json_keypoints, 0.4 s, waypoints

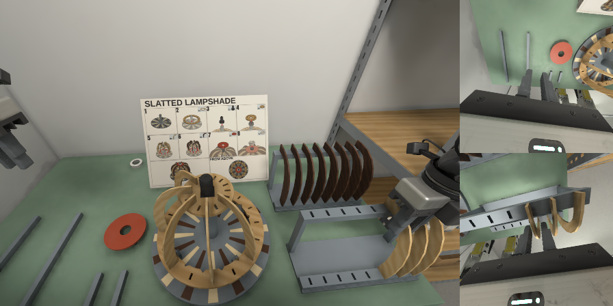R 343 -333 159, 0 0 -100, 13 -99 0, 20. L 379 420 272, 0 0 -100, -2 -100 0, 18. Base. Head 2 38. Camera 126 4 506, 78 3 -62, 4 -100 0
{"right": {"points": [343.6, -332.4, 278.9, 340.7, -312.9, 158.9, 346.1, -352.1, 158.9]}, "left": {"points": [379.7, 420.3, 391.6, 379.1, 401.2, 271.6, 379.8, 439.7, 271.6]}, "base": [0.0, 0.0, 0.000], "head": [0.042, 0.669]}

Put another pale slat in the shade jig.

{"right": {"points": [343.5, -332.5, 278.1, 342.1, -322.7, 158.1, 344.8, -342.5, 158.1]}, "left": {"points": [379.7, 420.4, 391.5, 379.0, 401.2, 271.5, 379.8, 439.7, 271.5]}}
